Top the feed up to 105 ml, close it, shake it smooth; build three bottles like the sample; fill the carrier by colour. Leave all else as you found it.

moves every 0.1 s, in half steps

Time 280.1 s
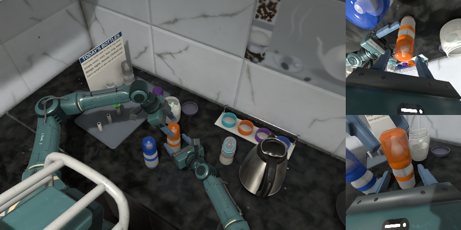C550 R497731410450526583585500552075e545707294 L495712412550586496508500600066e394675402

R530484451 L487434500e495472497
R532486447 L493420501
R533484441e542478444 L500412500
R533492426e544482433 L503424498
R533500416e541492419 L504446499
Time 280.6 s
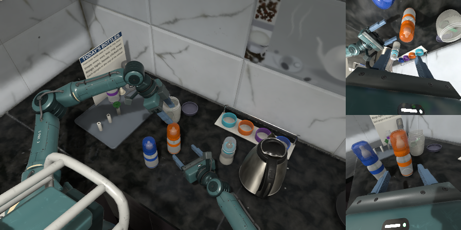C550 R506728393450526583586500552075e557701280 L494692412550587496508501600066e396667401

R526504426e530500428 L503474500
R516504446 L502492499
R506504472
R501502492
hold
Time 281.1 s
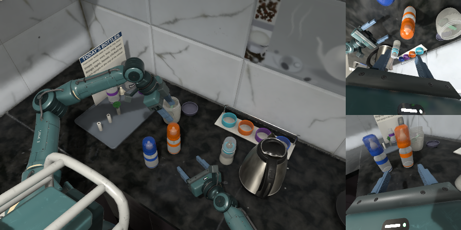C550 R509729383450526582585500552075e561701268 L495690412550587496508501600066e397666401

hold
B498497495
B494491481
B489483464
B485477452
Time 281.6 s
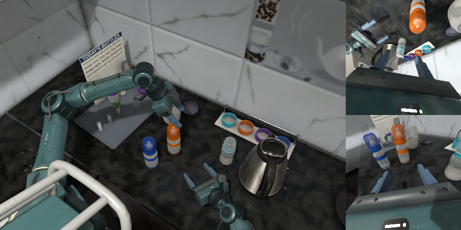C550 R518729373456526586589500546075e562701258 L505690402550586492515501599066e405666399

B485476451
B488481460
B493490477
B499501488
B504511483
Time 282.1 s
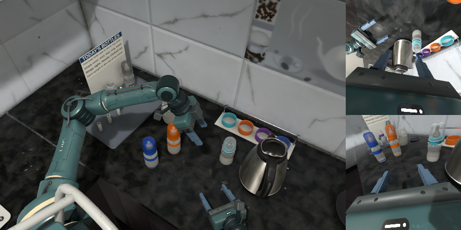C550 R529729356465526590593500536075e560701233 L520690387548587487526500597066e422666394

B508519467
B510524454
B511525451
B509521459
B505513474
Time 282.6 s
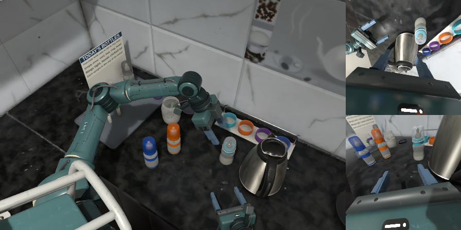C550 R540729355480526594598500521075e552701229 L536690386546587479540501592066e439666407

hold
hold
hold
hold
hold
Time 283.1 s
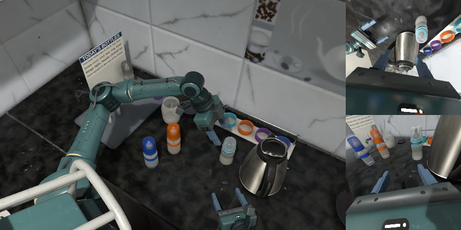C550 R540729354480526594598500521075e551701228 L536690386545587479541501591066e441666408

hold
L479504519498492504486
L457510539496484508500
L432516559494472515500
L416520571492460522500
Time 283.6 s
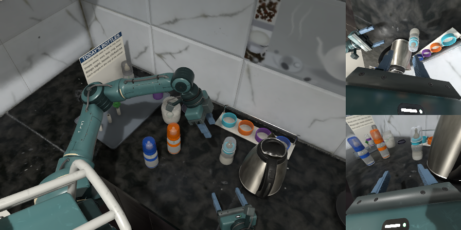C550 R540729354480526595598500521075e551701228 L525692395541589483526507596052e434668410

L406522582491448525500
L405524583493442526500
L406522582494438528500e443504499
L411522578495436527500e449502497
L414520575499434524500
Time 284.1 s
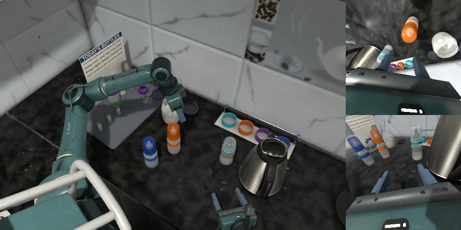C550 R540729354480526595598500521075e551701228 L500698416525597496468512594052e417670410

L417520573500432523500
L421518570503432520500
L421518568506432518500
L421516568507432515500
L421516568510432513500
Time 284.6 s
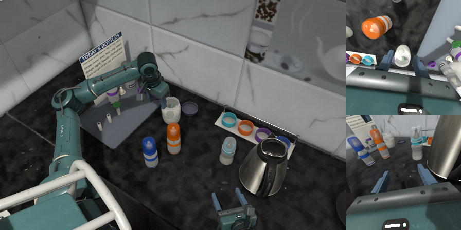C550 R540729354480526595598500521075e551701228 L478703435507599511417500556052e408673409

L421516570513432513500
L421518570516434510500
L421518570519434508500
L416516571519434505500
L413516574521434504500
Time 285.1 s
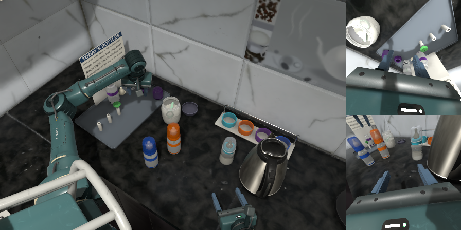C550 R540729354480526595598500521075e551701228 L456707454488596525401489496052e400676407

L411516578525434503500
L406518582527438502500
L405518583527442499500
L410516579524450499500
L419514572522460498500
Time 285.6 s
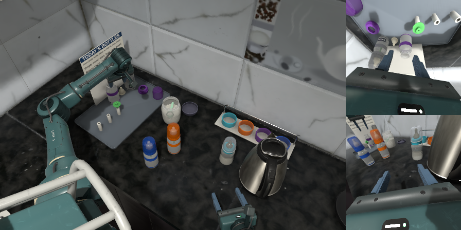C550 R540729354480526595598500521075e551701228 L431712475471589535418495443052e394679405

L438512554517474499500
L459508535512486499500
L481504518506494501500
hold
L503500500500500500500
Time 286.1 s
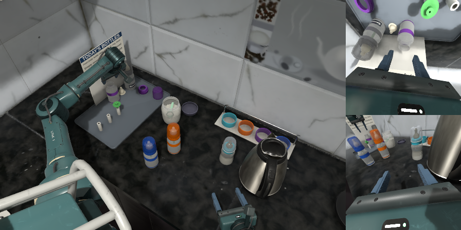C550 R540729354480526595598500521075e551701228 L423714482467586538424500435052e393679405

hold
hold
L498522504
L495544507
L492550509
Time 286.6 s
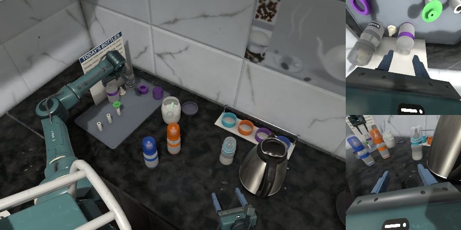C550 R540729354480526595598500521075e551701228 L423719483467587538424500435052e393680404

L493540508
L495522504
L498508501
hold
L502500499500500500493
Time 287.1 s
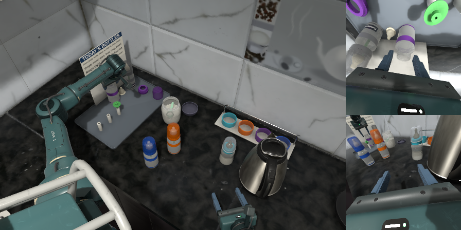C550 R540729354480526595598500521075e551701228 L422724483467587538424500435052e392680404

hold
hold
L498500501500500500493
hold
L500500500500500500493
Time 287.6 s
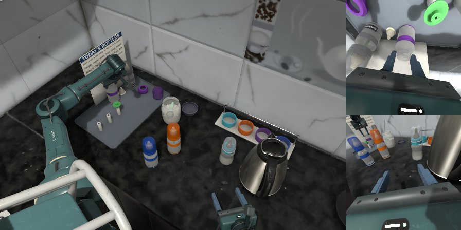C550 R540729354480526595598500521075e551701228 L422724483467587538424500435034e392680404

hold
L500500500500500500493
hold
hold
hold
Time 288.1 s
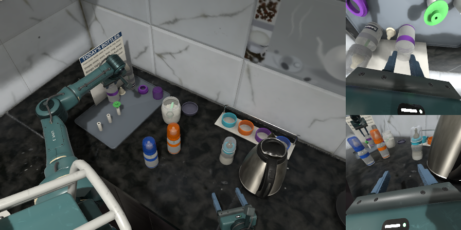C550 R540729354480526595598500521075e551701228 L422724483467587538424500435033e392680404

hold
R486500518500500500505 L502474499500502500500
R470502536 L508450497500504500500
R460502552 L528440491500510500500
R458502556 L554442481500516500500
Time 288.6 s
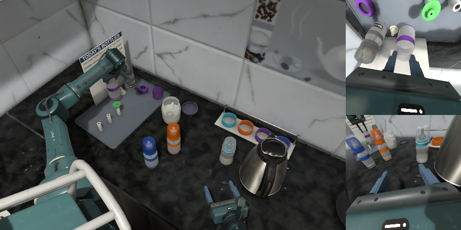C550 R533729362480526594598500521080e552698236 L426714482470587540421500439033e393679405

R462502548 L579442471500522500500
R473500534 L596442463500528500500
R488500517 L603442459501532502500
L606442460500534500500
L607444459500538500500
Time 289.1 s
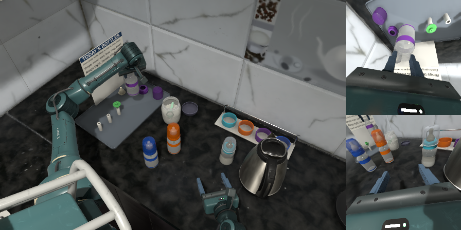C550 R529729369480526595598500521080e552693246 L452698472482587547407500464033e402677408

L607444459500542500500
L606446457500544500500e547474508
L607448454500544500500
L606456444500544500500
L606468434500546500500
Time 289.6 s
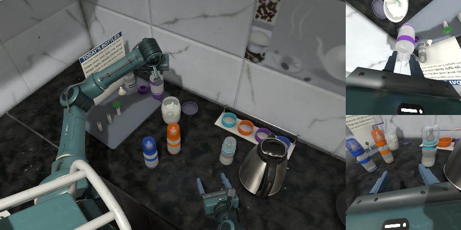C550 R529729368480526595598500521080e552693246 L481685459502587550400499504033e415671410

L600482424500548500500
L593496414499548498500
L584512406499546498500e518498501
L574526401500546500500e513498500
L562538400500544500500
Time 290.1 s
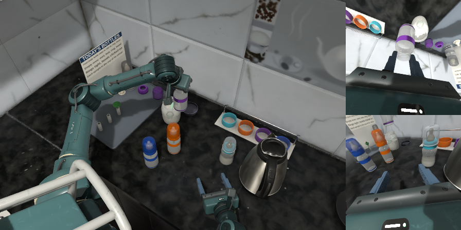C550 R529729368480526595598500521080e552693246 L504687434523586545411499546033e423669411

L551546404500542500500
L540548412499538498500
L534544420499532498500
L534544417498532501500
L537548412498534501500
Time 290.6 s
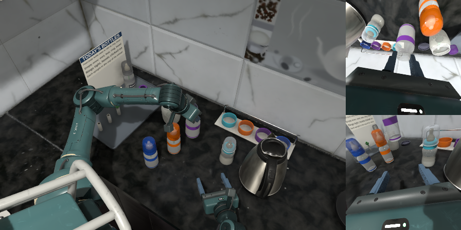C550 R529729368480526594598500521080e552693246 L515700411536587534432500573033e425673411

L540554402500534500500e526504500
L542558398500532500500
L540556399500530500500
L537556407499526498500
L527554431499518498500
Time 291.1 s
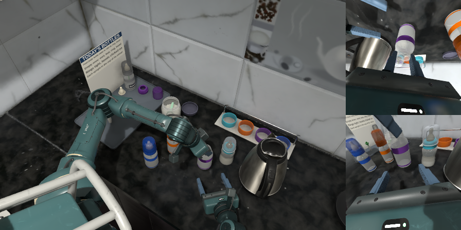C550 R529729368480526595598500521080e552693246 L526715385544586523454500589033e436676410

L516556459500512500500
L506552482
L502544496
L500526500
hold
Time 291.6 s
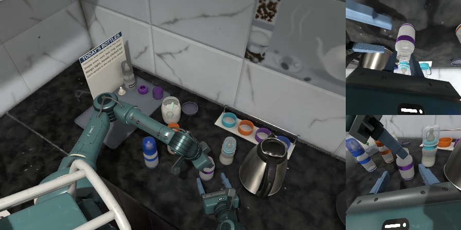C550 R529729368480526595598500521080e552693246 L527725382546586522457500590033e439680410

L498504501498500501500
hold
hold
hold
L499504498500500500519
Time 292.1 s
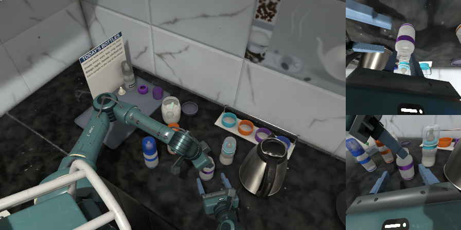C550 R529729368480526595598500521080e552693246 L527725382546586522457500590033e439680410

hold
hold
hold
hold
hold
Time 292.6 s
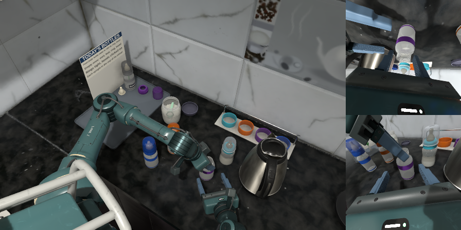C550 R529729368480526595598500521080e552693246 L527725381545586522457500590052e439681410

hold
hold
L494476499
R499500506e500500500 L486454498498500501492e491476502
R500504526 L472442499497494502500
